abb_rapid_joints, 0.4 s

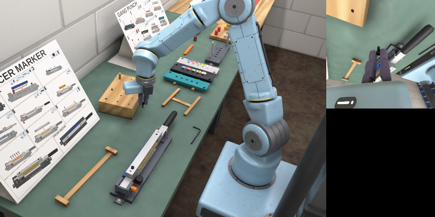R joints 29 27 36 115 -36 52 -127, 500 -15 978, 0 -1 -100, -73 -69 0, 9. Torso joints 519. Base. Camera 85 862 1717, 28 -73 -62, -90 -42 9
MoveAbsJ [29.2,27.3,35.5,115.1,-36.5,51.9,-127.1], vmax, fine, tool0;
g_MoveTo 8.6;
Set_torso [518.8];
Set_base [0.0,0.0,0.0];

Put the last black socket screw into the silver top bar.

MoveAbsJ [34.0,25.9,47.1,122.8,-41.5,49.7,-157.0], vmax, fine, tool0;
g_MoveTo 0.0;
